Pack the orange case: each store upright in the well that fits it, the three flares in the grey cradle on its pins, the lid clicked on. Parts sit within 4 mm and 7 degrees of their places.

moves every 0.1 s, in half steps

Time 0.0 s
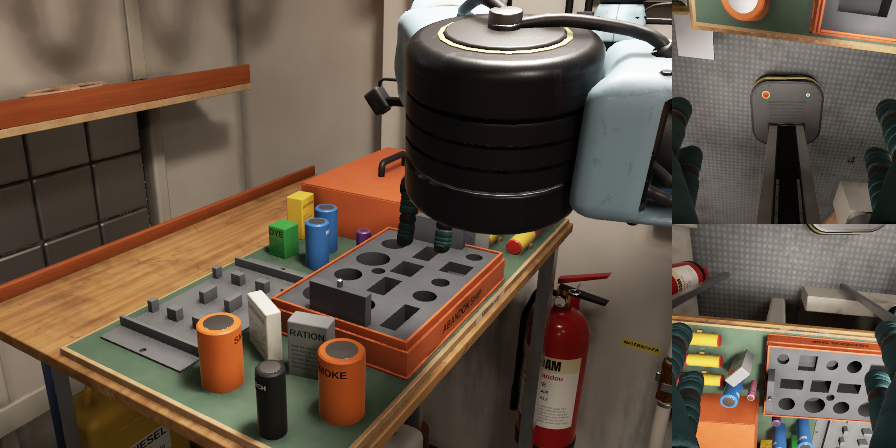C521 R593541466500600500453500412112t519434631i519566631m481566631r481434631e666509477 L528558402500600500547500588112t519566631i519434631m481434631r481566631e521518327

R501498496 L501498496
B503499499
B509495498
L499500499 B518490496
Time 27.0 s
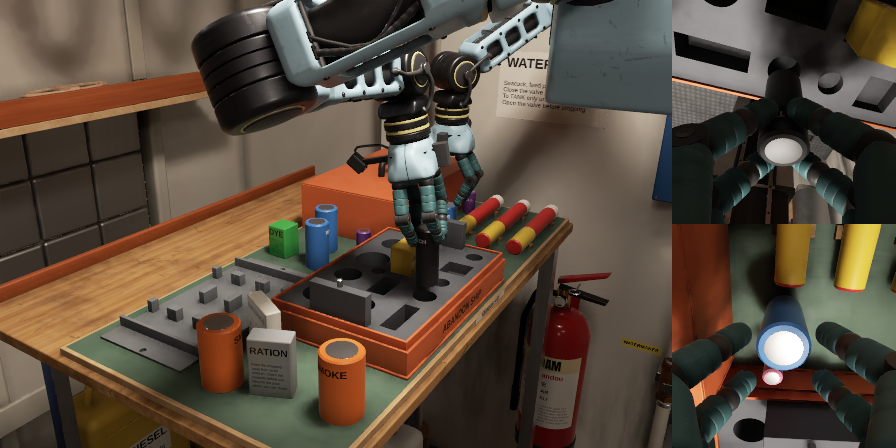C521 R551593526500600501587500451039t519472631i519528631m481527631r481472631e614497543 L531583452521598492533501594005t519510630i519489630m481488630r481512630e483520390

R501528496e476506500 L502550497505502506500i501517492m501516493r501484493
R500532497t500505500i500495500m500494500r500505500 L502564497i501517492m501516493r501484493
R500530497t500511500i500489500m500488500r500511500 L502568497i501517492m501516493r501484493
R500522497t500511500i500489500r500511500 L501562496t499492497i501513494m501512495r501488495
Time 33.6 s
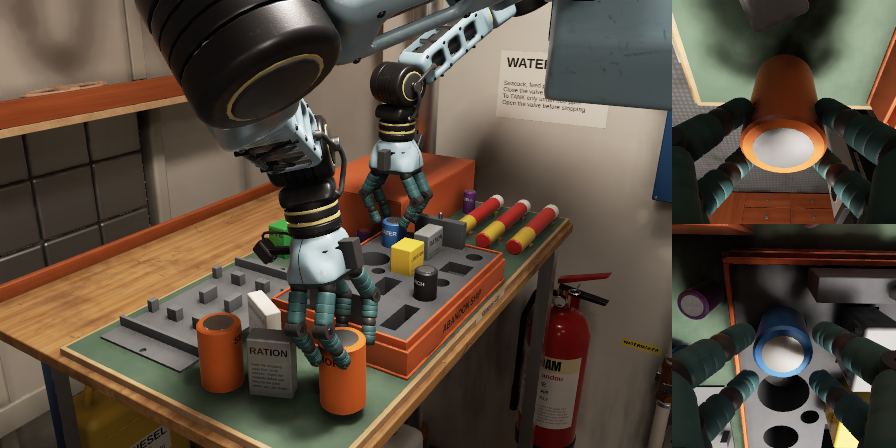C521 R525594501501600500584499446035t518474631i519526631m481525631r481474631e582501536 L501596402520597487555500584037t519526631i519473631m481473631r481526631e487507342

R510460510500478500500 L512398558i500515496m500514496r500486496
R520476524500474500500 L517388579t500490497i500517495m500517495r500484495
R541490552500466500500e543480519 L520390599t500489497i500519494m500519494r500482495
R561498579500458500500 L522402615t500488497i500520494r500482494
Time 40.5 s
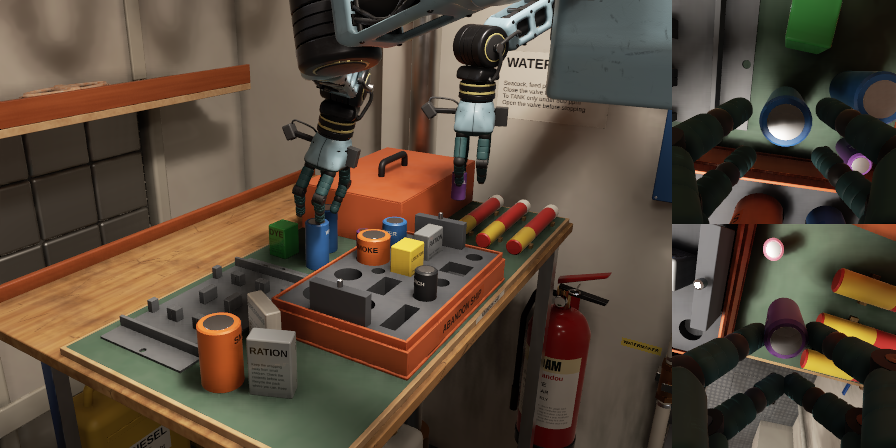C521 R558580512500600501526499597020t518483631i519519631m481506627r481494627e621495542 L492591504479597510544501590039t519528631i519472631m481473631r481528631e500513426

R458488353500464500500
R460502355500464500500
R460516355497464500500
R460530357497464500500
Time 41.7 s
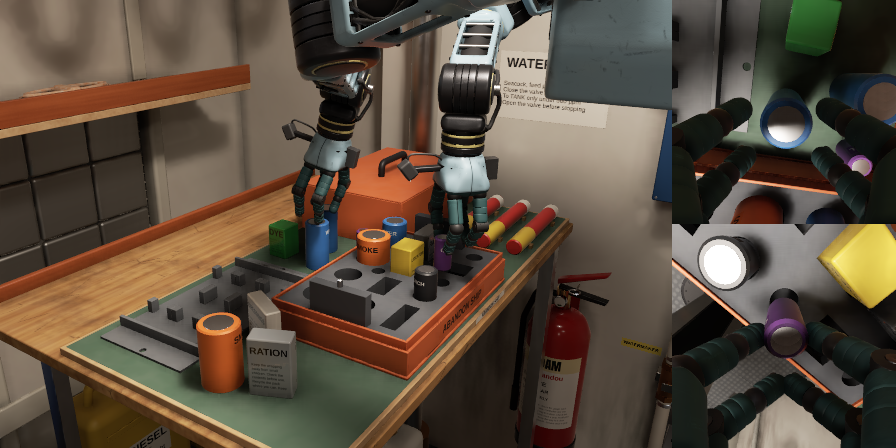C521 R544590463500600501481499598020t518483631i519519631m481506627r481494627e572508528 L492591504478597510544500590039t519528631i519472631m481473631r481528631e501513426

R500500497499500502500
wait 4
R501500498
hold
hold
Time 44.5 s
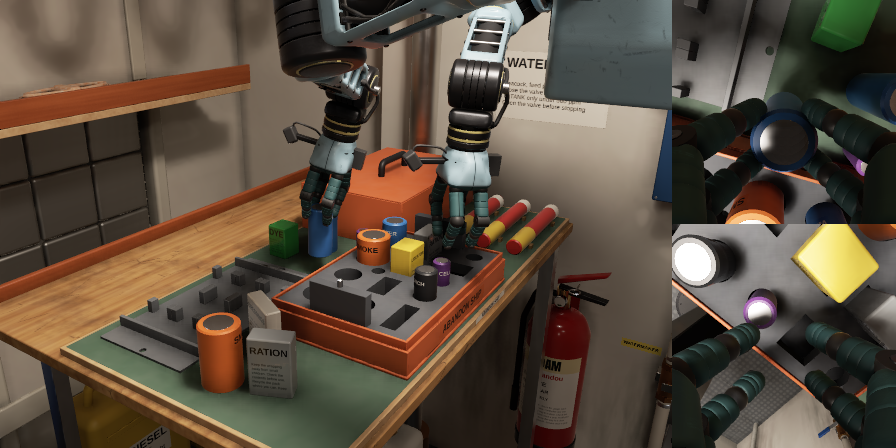C521 R544589468493600502483497598028t518477631i519521631m481522630r481479631e579505533 L494591498477597508529500596020t519518630i519482630m481481630r481519630e496512421

R512484613495504524500t500499501i500502501m500501501r500498501 L526448410498446499500
R513494628496504526500t500499500 L528464404497446500500
R513498635496504526500 L529478400497444500500
R513498635496504526500 L528488397497444500500
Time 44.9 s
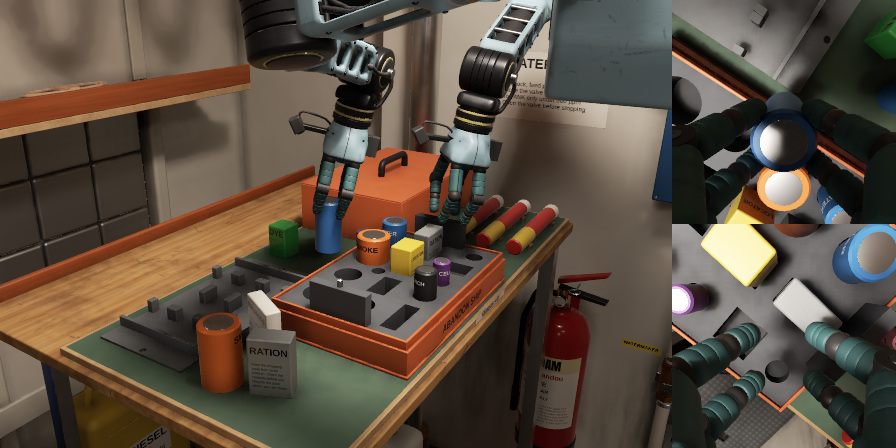C521 R546587489479598498486499599028t518478631i519522631m481521631r481478631e602499542 L498583483475597500498499600020t519518630i519482630m481481630r481519630e488509413

R515500629496504526500i500501500m500501500 L528494394498444499500
R512508615497504525500e631492489 L529498392498444499500
R510520599499504522500e602504485 L529498392498444499500
R508538580499504519500e565514485 L529498392498444499500
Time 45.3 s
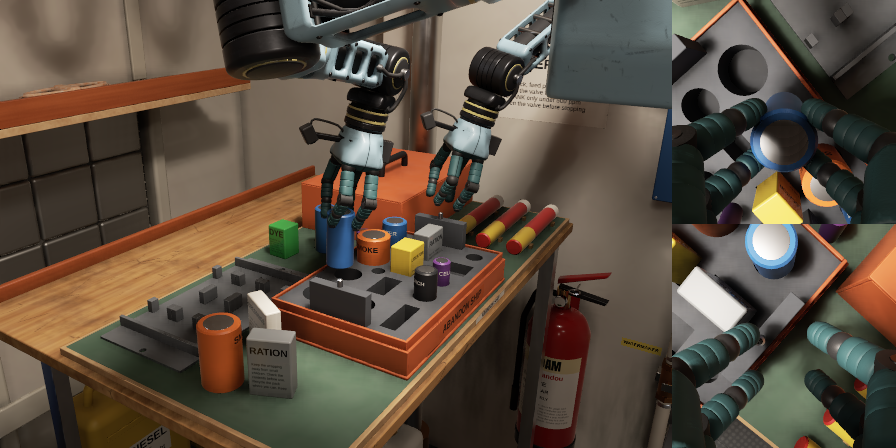C521 R547588508466594496488500599029t518477631i519522631m481522631r481478631e624497541 L503582467476597493468499595020t519518630i519482630m481481630r481519630e484511403

R509552566500504517500 L527498396497446500500
R506552546499504514500 L525500404497450500500
R506542529499502512500 L522500415497456500500
R504524515 L518498434498466499500
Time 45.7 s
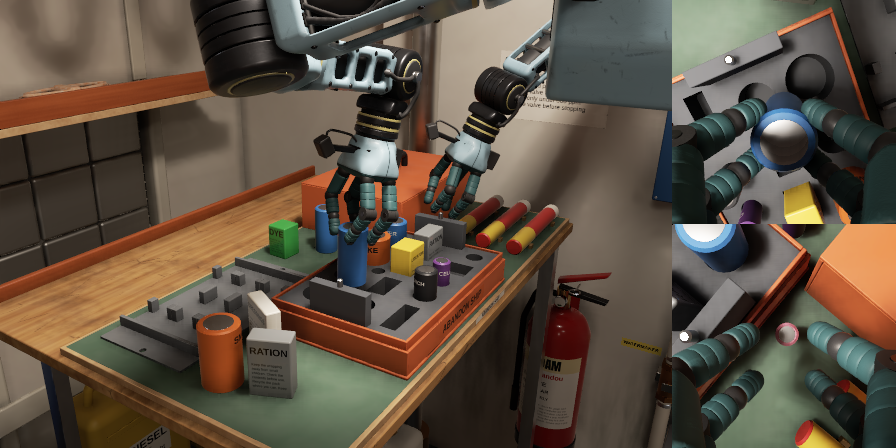C521 R548595517458591496490500599029t518477631i519523631m481522631r481478631e629500540 L507582452479597487444499583020t519518630i519482630m481481630r481519630e481513394

L514498453498476499500
L508498471498486499500
L503500485498492499500
hold
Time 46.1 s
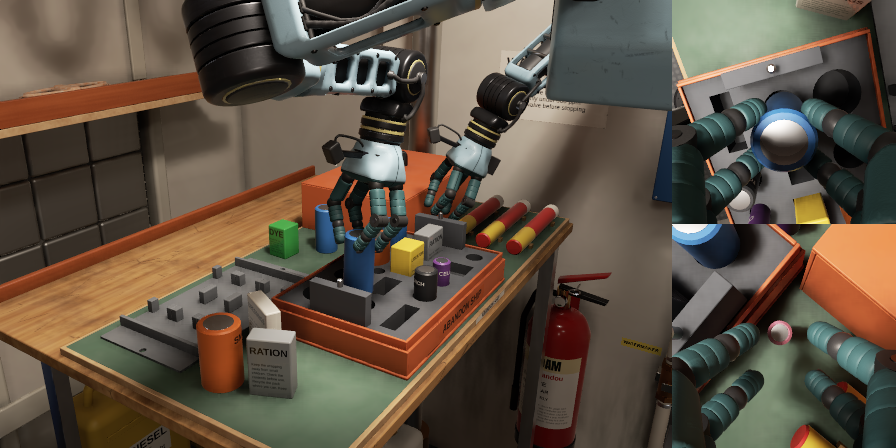C521 R548597518457590496490500599029t518477631i519523631m481522631r481478631e629500540 L508582446481597484436500577020t519518630i519482630m481481630r481519630e481514390

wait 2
L502498497
hold
R501498496
hold
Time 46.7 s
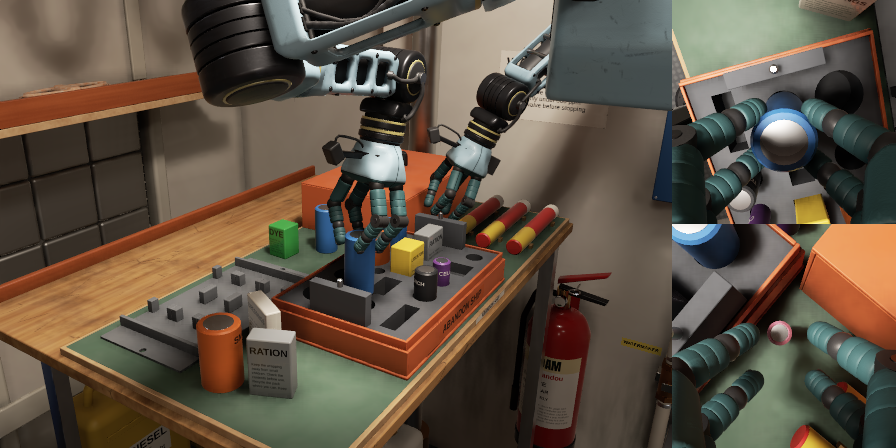C521 R548597518457590496490500599029t518477631i519523631m481522631r481478631e629500540 L508582446481597484435500576020t519518630i519482630m481481630r481519630e481514390

R501498496
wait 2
R500514493 L500506497502500497500
R499532492 L498516496506500495500
R499548492 L498528496506500495500
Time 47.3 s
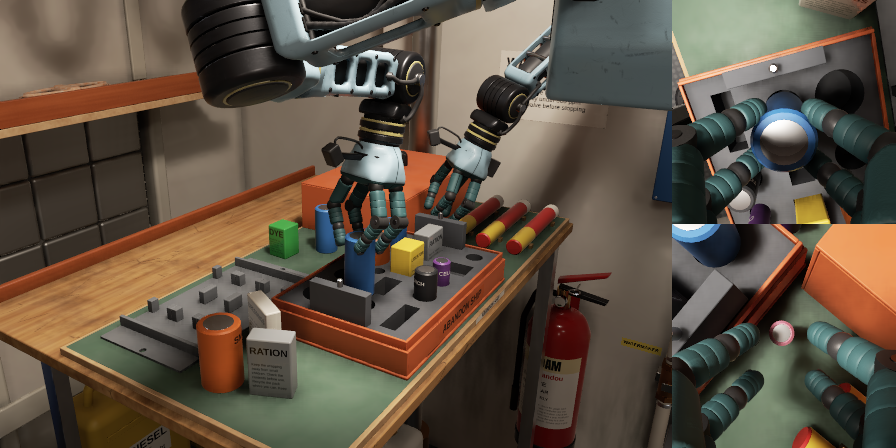C521 R548599517457590496490500599029t518477631i519523631m481522631r481478631e628501540 L508583446483597485435500576020t519518630i519482630m481481630r481519630e481514390

R498554493t500505500i500494500m500494500r500506500 L498538496
R499546494502500501500t500511500i500489500m500489500r500511500e481528499 L501548496
R501534496t500505500i500496499m500496499r500504499e488526496 L502556497
R502520497t500504499i500492498m500492498r500508498 L502554497
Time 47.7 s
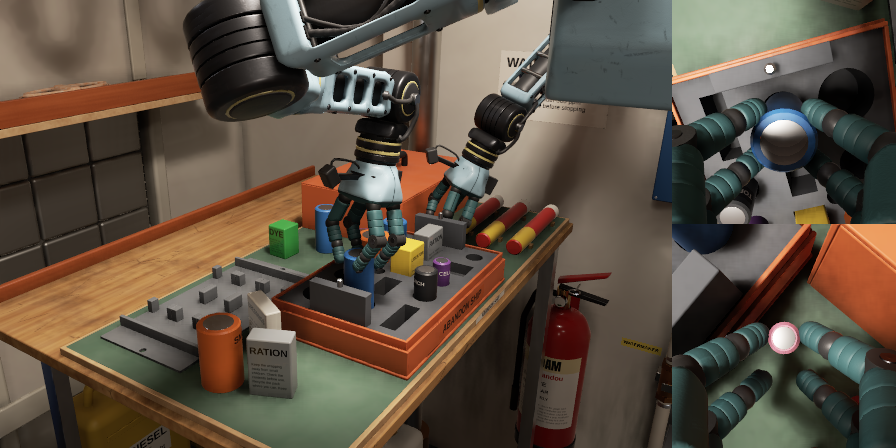C521 R547606517456590496490500599016t518484631i519517632m481515631r481485631e624505540 L508590446484598486435500576020t519518630i519482630m481481630r481519630e482517389

Rt500507497i500486494m500487495r500513495 L502548497t500493498i500512496m500513496r500487496
Rt500512495i500480492m500481492r500519492 L501536498t500498500i500504499m500504499r500496499
Rm500485493r500515493 L502526497t500501500i500499500m500499500r500501500
Rt500512495m500490495r500510495 L501514498t500503500i500497500m500497500r500503500
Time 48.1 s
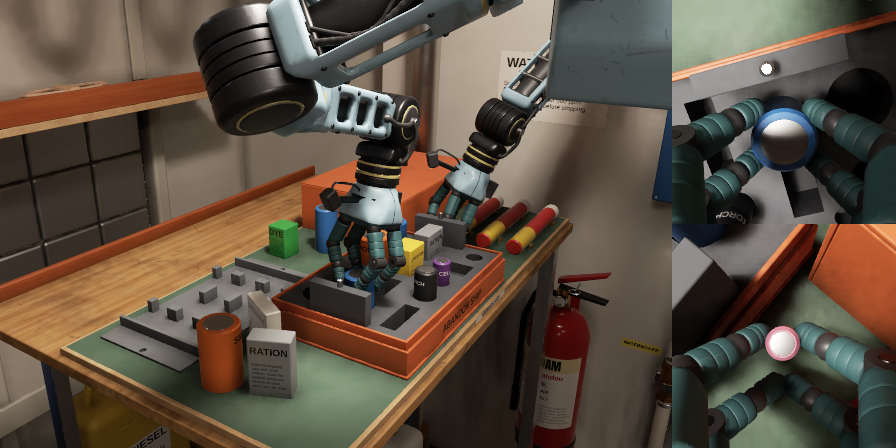C521 R548607517456590496490499599013t518485630i519514630m481506628r481494628e624506540 L508597446484598486435500576022t519519631i519481631m481480631r481520631e483520389

Lt500505500i500495500m500495500r500505500
Ri500482493 Lt500506500i500494500m500494500r500506500
Lt499506500i500493500m500494500
Lt499503500i500496500m500497500
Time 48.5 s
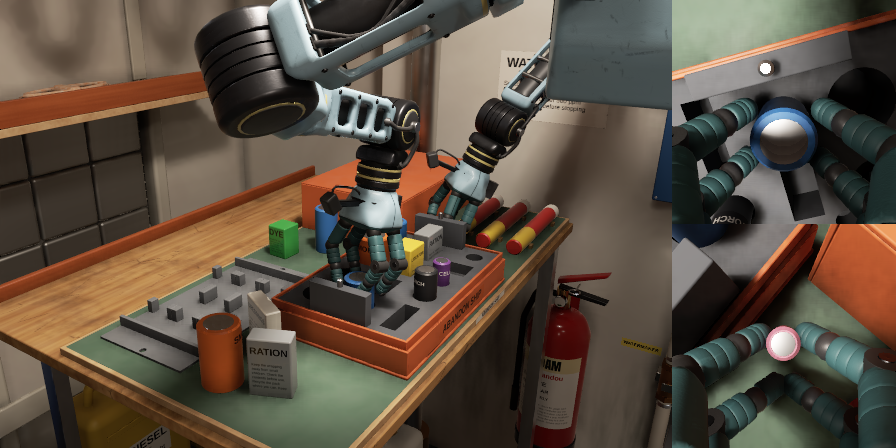C521 R548607517456590496490499599013t518485630i519514630m481506627r481494628e624506540 L508598446484598486435500576034t519525630i519475631m481475631r481526631e483520389

L500500497r500501500
hold
hold
Rt500506498i500490497m500495498r500505498 L500484497501504498500
Rt500501500i500500499m500499500r500499500 L501468496502508497500
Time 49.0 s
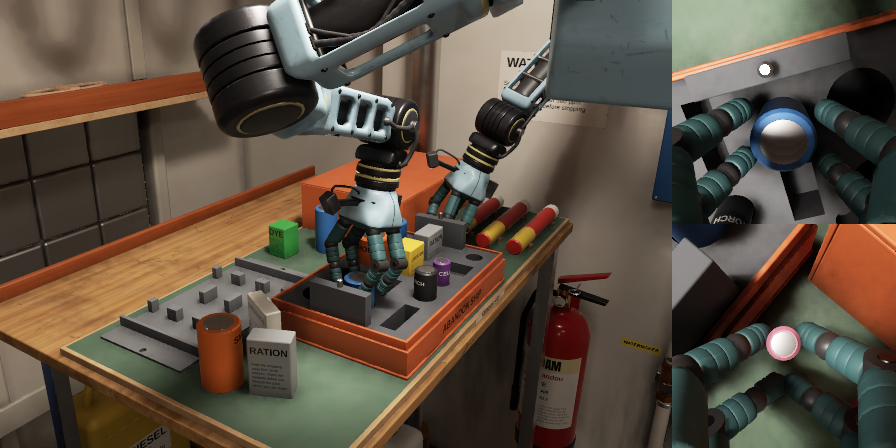C521 R548607517456590496490499599014t518485630i519515631m481506628r481494628e624506540 L508597446484598487436500577038t518527630i519473631m481473631r481527631e483520389

Rt500498500i500502500m500502500r500498500 L501450496506516492500
Rt500496500i500504500m500504500r500496500 L501440496508524489500t500507500i500493500m500493500r500507500
Rt500493500i500506500m500510501r500491501 L498446496508528489500t500509500i500492500m500491500r500509500
R500498497t500492500i500506500m500512502r500489502 L495458494508528489500
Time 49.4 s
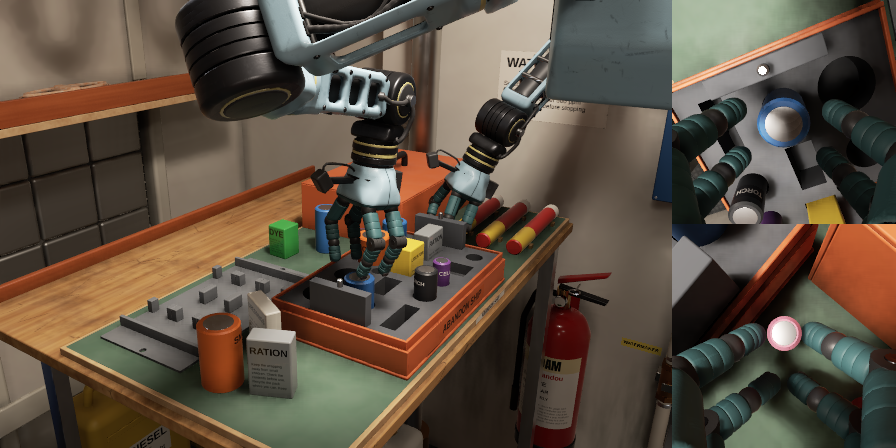C521 R548608517456590496490499599024t518480630i519520631m481512628r481488628e624506540 L508589446488599493445500584050t518533631i519467631m481468631r481532631e480516385

R500486497t500497501i500504500m500511503r500489503 L482474487508530486500
R501472498m500508502r500492502 L466486475508532486500
R501454498 L449494465509538481500
R501444498 L442498458507542480500
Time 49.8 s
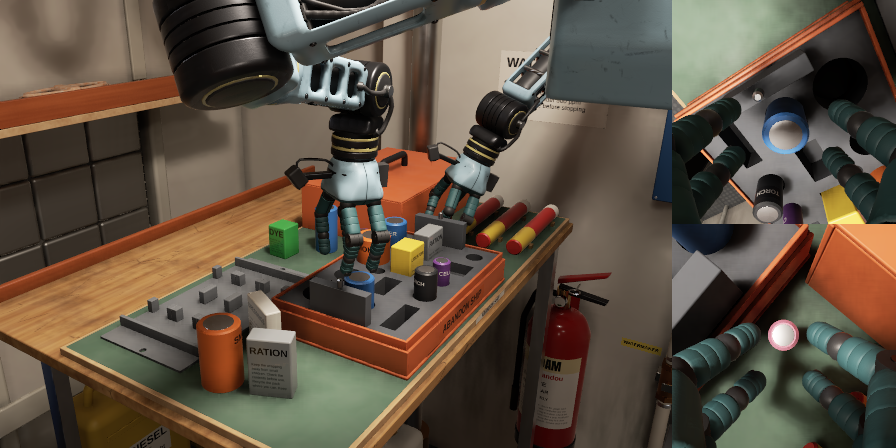C521 R548603517456590496490499599028t518478631i519522631m481521631r481479631e626505540 L503587443496600498462500592054t518535630i519465631m481465631r481535631e479512376

R501446496r500498500 L436500456506544478500
R501458496t500499500m500501500 L433500456506544478500
R500474497 L433500456506544478500
L432500458505546476500
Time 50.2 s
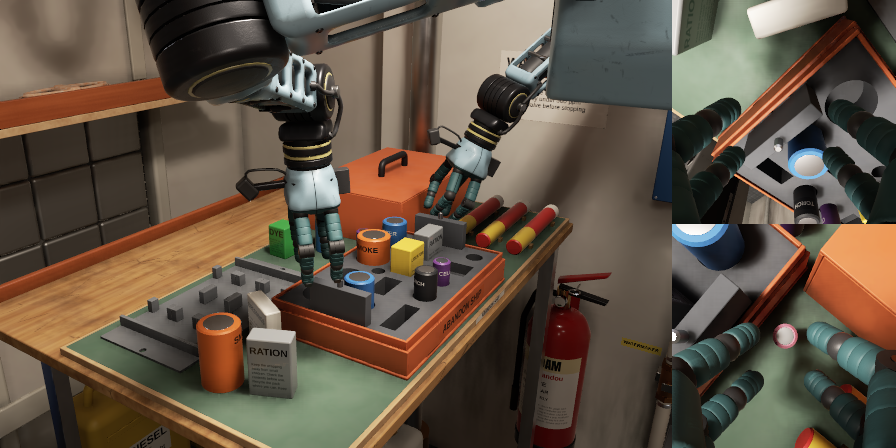C521 R548597517456590496490499599029t518477631i519522631m481522631r481478631e629502540 L493587436508600501485500599054t518535630i519465631m481465631r481535631e479508365

L433502456502546477500
L433504456500546476500
L435506457499546477500
L433506459499546477500
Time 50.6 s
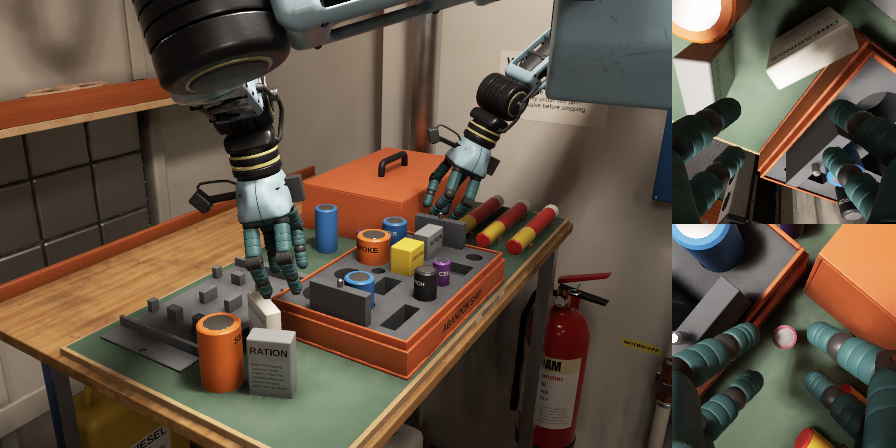C521 R547597517456590496490499599029t518477631i519522631m481522631r481478631e629501540 L483587430520598498507501600054t518535630i519465631m481465631r481535631e479506360

L433506459496546478500
L433508459495546476500
L436510458494546478500
L438510460493546480500
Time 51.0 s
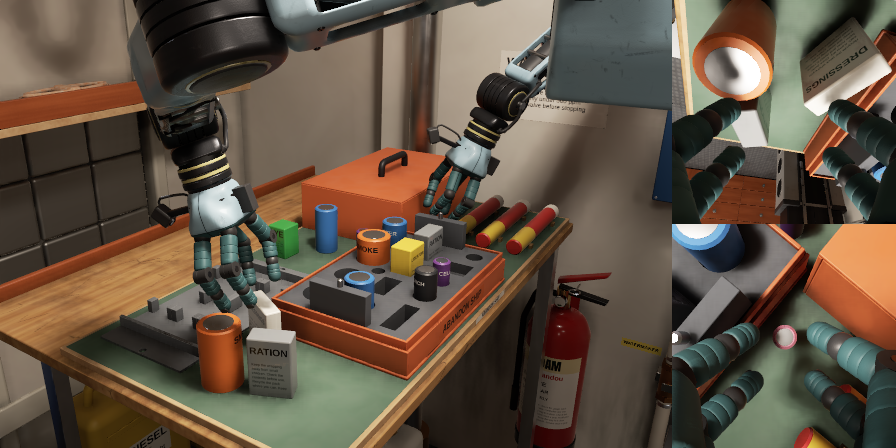C521 R547597517456590496490499599029t518477631i519522631m481522631r481478631e629501540 L472589423532594488534500594054t518535630i519465631m481465631r481536631e479507363

L443508463493540482500
L451506469492536484500
L465504477494526488500
L479504485496520492500
